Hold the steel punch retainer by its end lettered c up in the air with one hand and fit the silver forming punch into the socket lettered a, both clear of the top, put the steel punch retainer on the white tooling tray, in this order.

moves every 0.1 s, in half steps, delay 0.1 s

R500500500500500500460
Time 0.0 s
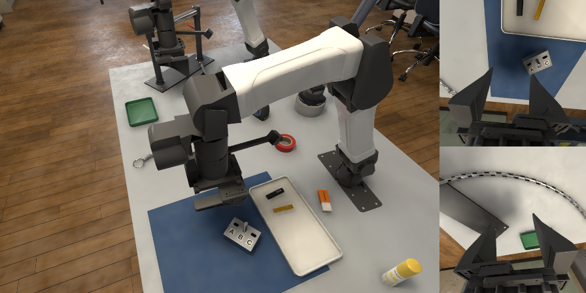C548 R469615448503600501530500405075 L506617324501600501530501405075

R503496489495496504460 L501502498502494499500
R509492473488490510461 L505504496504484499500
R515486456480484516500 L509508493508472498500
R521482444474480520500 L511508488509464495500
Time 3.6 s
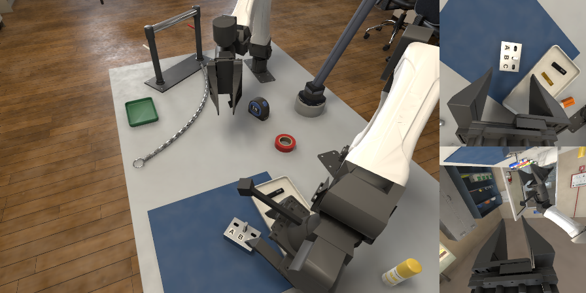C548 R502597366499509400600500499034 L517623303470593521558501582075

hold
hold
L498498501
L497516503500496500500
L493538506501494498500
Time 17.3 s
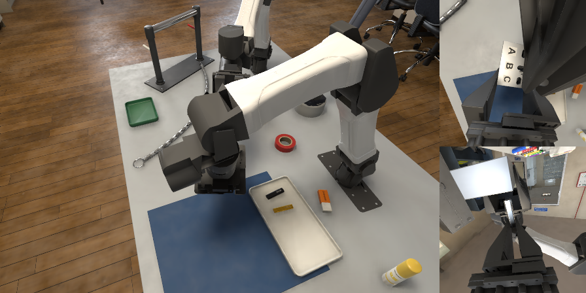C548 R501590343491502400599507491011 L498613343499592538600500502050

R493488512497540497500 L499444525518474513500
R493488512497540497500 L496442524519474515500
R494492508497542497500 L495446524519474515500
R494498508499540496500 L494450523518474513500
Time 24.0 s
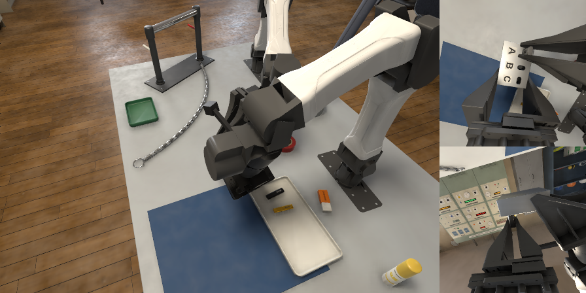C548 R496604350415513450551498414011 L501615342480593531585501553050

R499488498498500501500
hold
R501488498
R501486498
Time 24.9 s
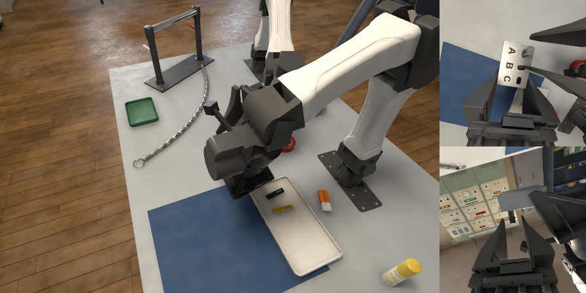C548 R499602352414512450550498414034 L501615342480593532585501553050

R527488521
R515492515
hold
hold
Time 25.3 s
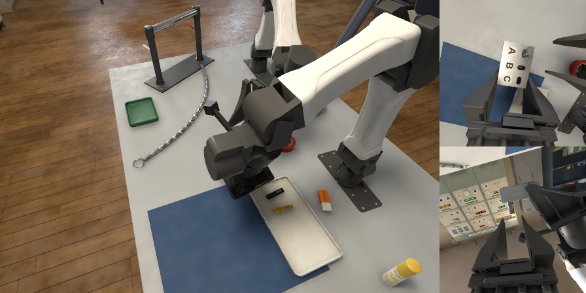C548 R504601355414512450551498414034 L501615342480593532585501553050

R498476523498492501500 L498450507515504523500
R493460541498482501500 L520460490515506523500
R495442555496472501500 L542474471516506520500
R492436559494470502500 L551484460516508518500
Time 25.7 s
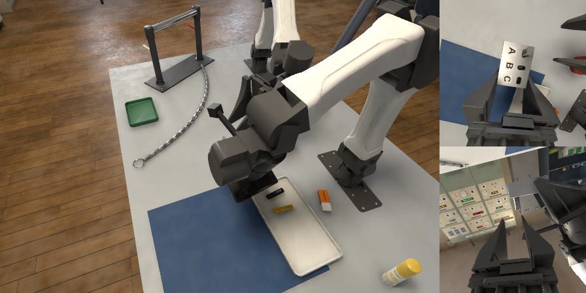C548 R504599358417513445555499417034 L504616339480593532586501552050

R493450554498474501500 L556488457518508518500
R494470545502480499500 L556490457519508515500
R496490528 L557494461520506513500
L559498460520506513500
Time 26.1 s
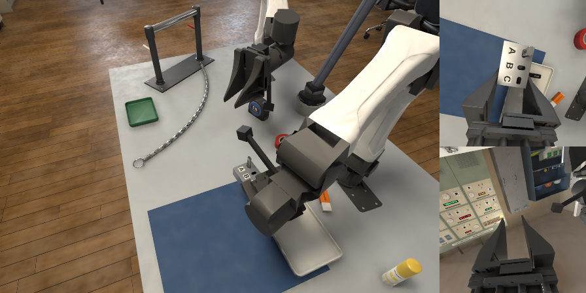C548 R503588367428511431569497428034 L519621327482592535588499547050

R498504509 L561498460518504513500
L561494458518504512500
R498502507 L561492460519504509500
L562492461519504509500
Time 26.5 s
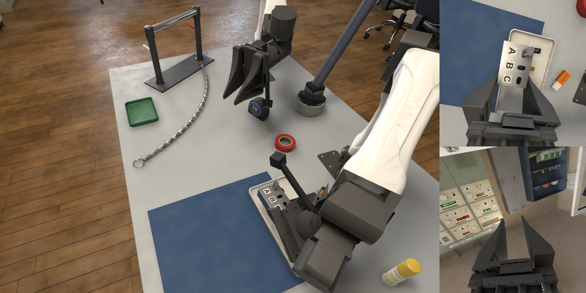C548 R503588369429511430570498429034 L532626315483591538591500542050

L550488471517502510500
L535482486517500508500
L518474505519498507500
hold
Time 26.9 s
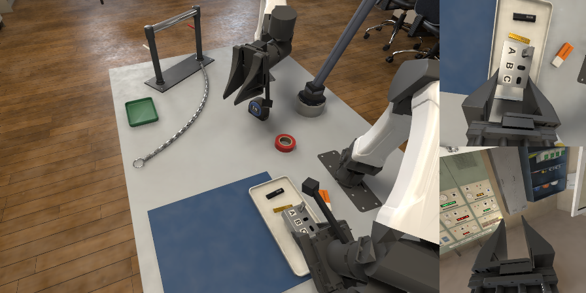C548 R503589369429511430570498429034 L544630305484590540593500537050

hold
L491464527
L491468527
L496484528518492503500
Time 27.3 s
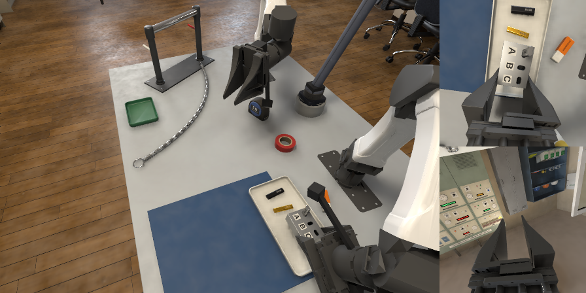C548 R503589369429511430570498429034 L545631304484590540593500536050

L498500528517490501500
L500508529517490501500
L499506527515490502500
L497498526515492502500
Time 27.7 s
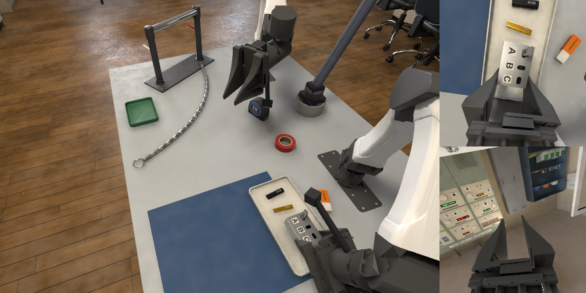C548 R503589369429511430570498429034 L546636304485591539592499539050

L495490524516496504500
L495490520513496502500
L498494515509498502500
L501502510506498500500
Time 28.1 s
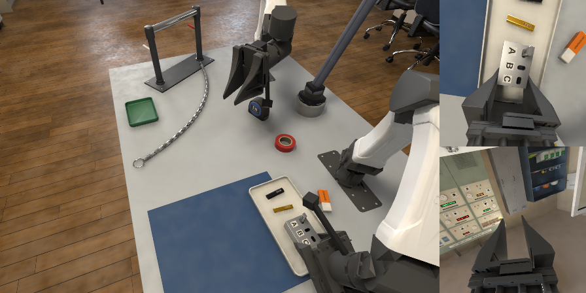C548 R503589369429511430570498429034 L546639303485591538592499539050

L502506506504498499500
L502508506
hold
L501506504502500501500
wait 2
L502508506502500499525
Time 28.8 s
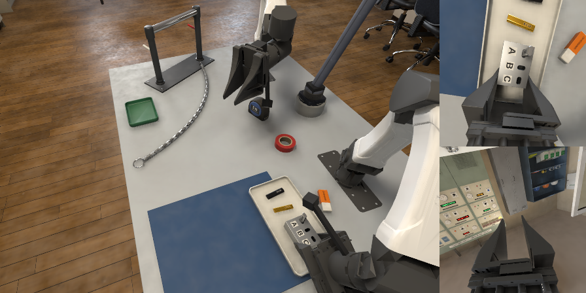C548 R503589369429511430570498429034 L546639303485591538592498540050

hold
hold
L511508509
L513506509
L515492502501502496500
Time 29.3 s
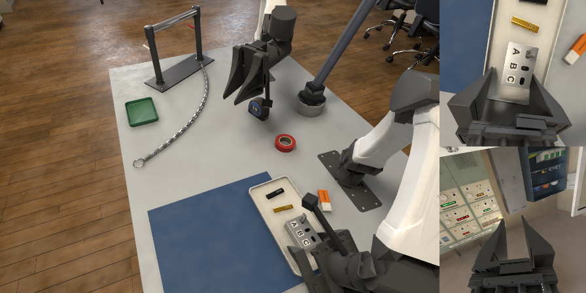C548 R503589369429511430570498429034 L545639303482591538591501541075

L513474496499504496500
L513452488
L510432478493502498500
L512420476
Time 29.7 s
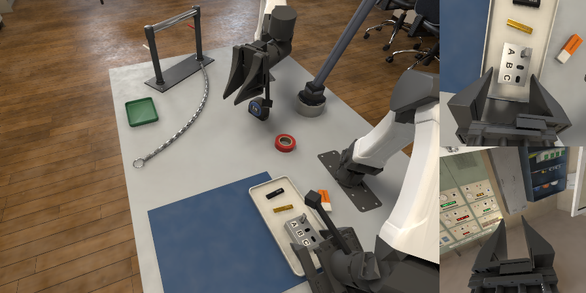C548 R503589369429511430570498429034 L547635303485591540592498540075

L513416480
L512428484
L509444489
L506466492
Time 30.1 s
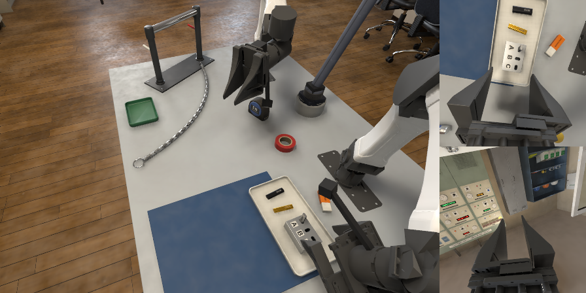C548 R503589369429511430570498429034 L548621299485591538592499540075

hold
L503490497496500501500
hold
hold
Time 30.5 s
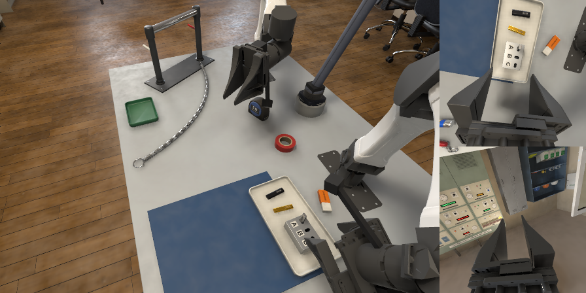C548 R503589369429511430570498429034 L548618298485591538592499540075

hold
hold
hold
hold
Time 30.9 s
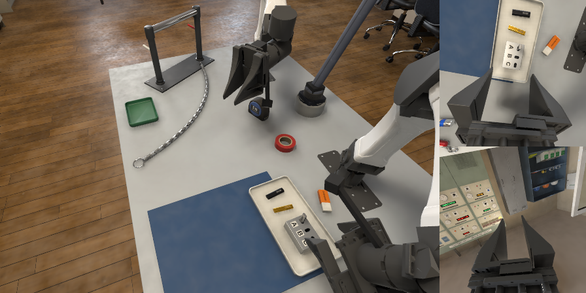C548 R503589369429511430570498429034 L549618298485591538592499540075

hold
hold
hold
hold
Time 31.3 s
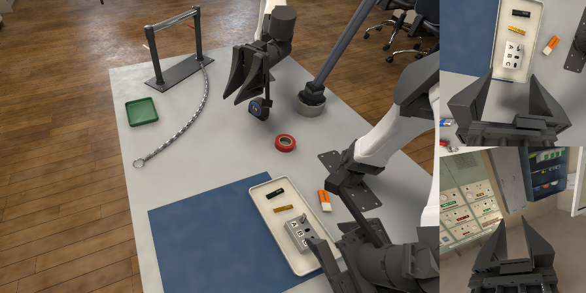C548 R503589369429511430570498429034 L549618298485591538592499540075

done
